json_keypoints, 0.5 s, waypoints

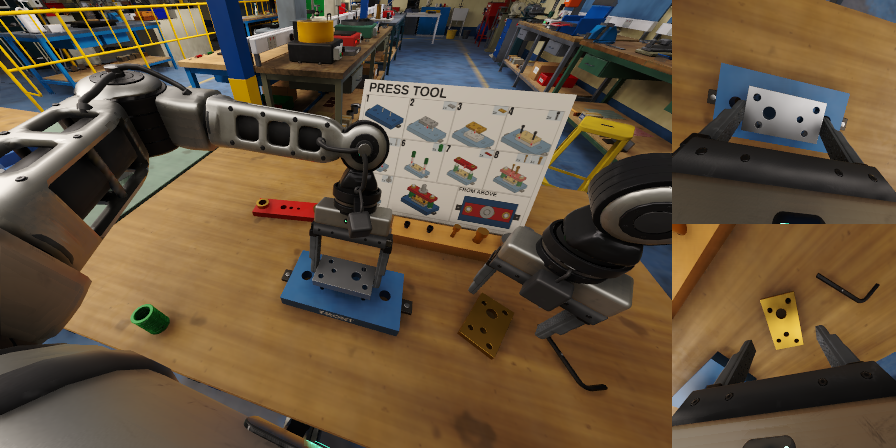R 340 -173 74, 0 0 -100, -44 -90 0, 85. L 322 78 68, -34 -2 -94, -5 100 0, 100. Base. Head 19 46. Camera 117 26 404, 66 22 -72, 32 -95 0
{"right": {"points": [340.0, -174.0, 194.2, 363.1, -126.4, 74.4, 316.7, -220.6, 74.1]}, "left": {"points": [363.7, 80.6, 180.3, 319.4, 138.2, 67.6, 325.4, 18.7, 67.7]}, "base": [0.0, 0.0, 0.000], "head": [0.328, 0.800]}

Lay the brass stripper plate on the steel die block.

{"right": {"points": [339.7, -174.0, 194.4, 362.9, -126.5, 74.6, 316.4, -220.6, 74.2]}, "left": {"points": [363.7, 80.4, 154.0, 319.7, 133.0, 41.3, 325.2, 23.6, 41.4]}, "head": [0.330, 0.799]}
